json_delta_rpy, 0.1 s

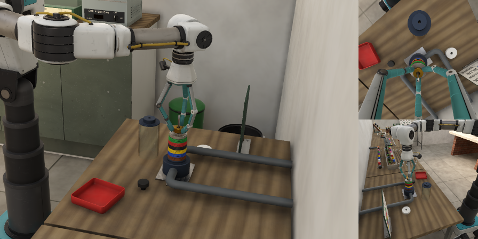R 603 -89 154, 0 0 -100, 87 48 0, 25, tips 0 -19 199, 16 9 199, -16 10 199. Base. Camera 918 -1272 739, -23 88 -41, 96 28 5

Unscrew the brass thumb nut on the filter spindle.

{"arm": {"rotation": {"roll": 0.0, "pitch": 0.0, "yaw": -10.2}, "index": {"index_x": 1.1, "index_y": 1.0, "index_z": 0.1}, "middle": {"middle_x": -1.1, "middle_y": 1.1, "middle_z": 0.0}}}
